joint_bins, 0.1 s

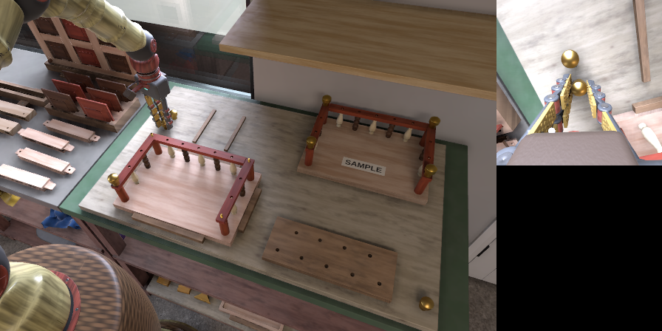R joints 4 36 29 74 0 41 27, 692 -42 854, 0 0 -100, -51 -86 0, 25. Torso joints 252. Camera -93 -439 1623, 62 11 -77, 11 -99 -5

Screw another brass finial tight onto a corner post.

128 128 128 128 128 128 128 27 128
